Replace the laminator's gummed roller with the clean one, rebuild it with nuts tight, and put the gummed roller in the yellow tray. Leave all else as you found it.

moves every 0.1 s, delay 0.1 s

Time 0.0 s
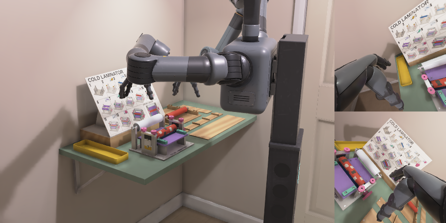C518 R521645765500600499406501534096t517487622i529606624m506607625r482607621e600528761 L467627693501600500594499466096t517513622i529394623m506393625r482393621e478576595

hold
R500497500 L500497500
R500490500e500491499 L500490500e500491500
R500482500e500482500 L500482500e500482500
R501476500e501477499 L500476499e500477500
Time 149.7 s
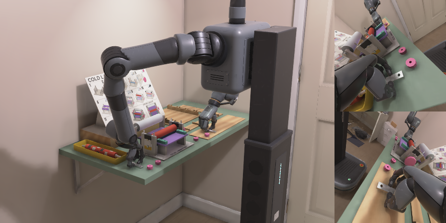C518 R551701784500600499428499430006t517529608i525560610m506544574r487540566e609578794 L464702684500600500453500412006t517472608i525442609m506456575r487460566e454577621

Rt501508496i499491495 Lt501491497m500500497
Ri499492496m500500497r500500497 Lt501491497i499509496m500500497r500500497
Rt501509497i499491496m500500497r500500497 Li499510495m500500497r500500497
Rm500500497r500500497 Lm500500497r500500497
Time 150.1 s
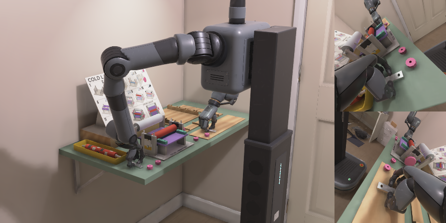C518 R551701784500600499428499430005t517530607i525559609m506544571r487540563e609578794 L464702684500600500453500412005t517470607i525442609m506456571r487460563e454577621

Rm500500497r500500497 Lm500500497r500500497
Ri499491495m500500497r500500497
R500499500 L500499500t502491496m500500497r500499497
R500496500m500500497r500501498 L500496500
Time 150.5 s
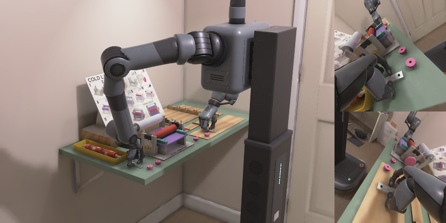C518 R551701784500600499428499430005t517530607i525559609m506544567r487540559e609578794 L464702684500600500453500412005t517470607i525442610m506456567r487460559e454577621

R500493500 L500491500
R498491498 L501484501m500499498r500499499
R494490496m500501498r500501499 L501477503
R484483490500501500500 L505469510500499500500
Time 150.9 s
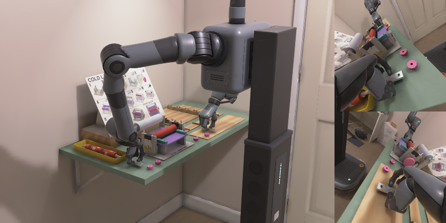C518 R550698784500600499428499430005t517530607i525559609m506544565r487541558e610575795 L464697684500600500453500412005t517470607i525442610m506456564r487458557e453571620

R474475482 L508463517
R466470476500502500500 L510463523500498499500
R462469473500502500500 L512468525500498499500
R460469472500502500500 L513473527500498500500
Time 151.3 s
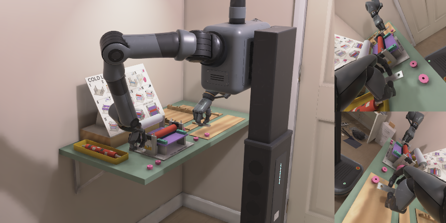C518 R538687775500600499427499432005t517530607i525559609m506545563r487542557e606569796 L467682692501600500455500411005t517470607i525442610m506455564r487458557e453561621

R459470471500502500500 L513477527500498500500
R459472471499502500500 L513481528500498500500
R459473471499502500500 L513483528500498500500
R462478473 L512487525500498500500
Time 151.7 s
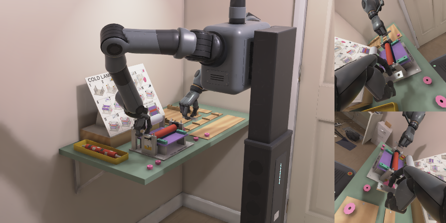C518 R521675763500600499425499434005t517530607i525559609m506545563r487542557e593562798 L473672704501600500458500409005t517470607i525442610m506455564r487458557e453558626

R466484476500501500500 L511491522501498500500
R476493483 L507497515
R487501490500501501500 L504501508500499500500
R495507496 L502506504
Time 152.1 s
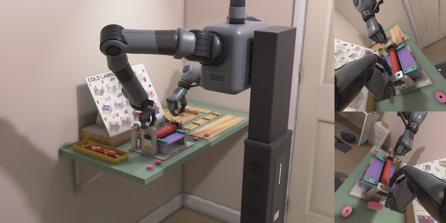C518 R508669754501600499424500435005t517530607i525559609m506545563r487542557e582560797 L476670712501600500460500408005t517470607i525442610m506455564r487458557e452560629

R500509499 L501508502
R501506501500500500500 L501506500
hold
hold
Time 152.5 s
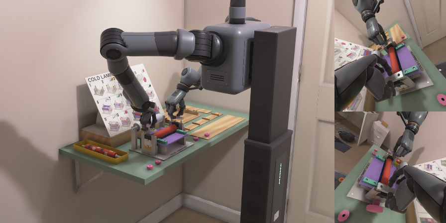C518 R508672753500600499424499436005t517530607i525559609m506545563r487542557e581563798 L477672713501600499460500408005t517470607i525442610m506455564r487458557e452563629

hold
hold
hold
R501502500500501500500 L500501500501501500500
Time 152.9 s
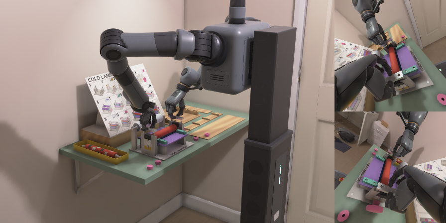C518 R508672753500600499424499436005t517530607i525559609m506545563r487542557e581563798 L477672713501600500460500408005t517470607i525442610m506455564r487458557e452563629

R501504500500502501500 L500503499501502500500
R501503499 L500503499
R500502500 L500502500
R500501500500498500500t503509497i499490494r500501499 L500501500500501500500
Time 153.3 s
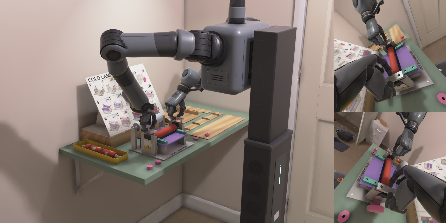C518 R508673753500600499422499437005t517530607i525559609m506545563r487542557e583564798 L477673713501600500459501409005t517470607i525442610m506455564r487458557e452564629

R500501500500497500500 L500501500500503500500
hold
R500500499 L501501500500500500500
R500500499500503500500 L501500500500497500500
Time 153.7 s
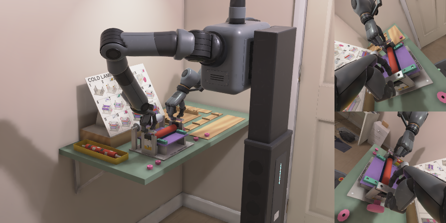C518 R508674753499600499424499435005t518530607i525558609m506545563r486543556e582565798 L477674713501600500456501410005t517470607i525442610m506455564r487458557e452563630

R500500500500505500500 L500500500500495500500
L500500499
R501501500 L500501498
R501503500500499500500 L500503500500501501500t502491497i499511493r500499500
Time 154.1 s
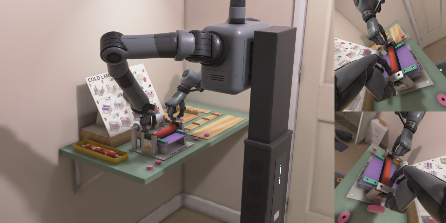C518 R508674753499600499421499438005t517530607i525558609m506545563r486543556e583565798 L477674713501600500461501408005t517470607i525442610m506455564r487458557e452565628

R500505501500498500500 L500505500500502500500
R500506500 L500505500500502500500
R500506500 L500505500
R500504500 L500505500
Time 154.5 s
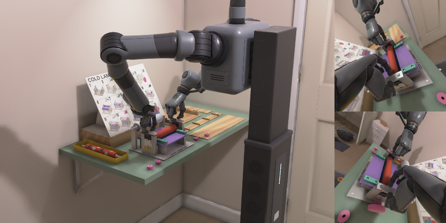C518 R508676753500600499423499437005t517530607i525558609m506545563r486543556e582567798 L477676713500600500459500409005t517470607i525442610m506455564r486457557e452567629

R500503500 L500503500
hold
L500500500
hold
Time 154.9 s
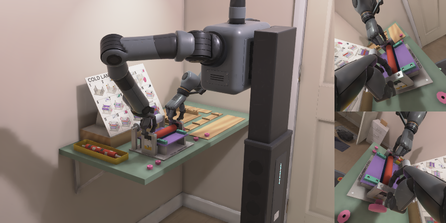C518 R508677753499600499423499437005t517530607i525558609m506545563r486543556e582568798 L477677713500600500458500409005t517470607i525442610m506455564r486457557e452568629

hold
R500500500500499500500t501504499i500495497 Lt501496499i500506497
Rt500499500i500499500 L500500500500499500500t499500500i500501500
Ri500501500 Lt500501500i500499500
Rt500498500i500502500 Lt500502500i500498500
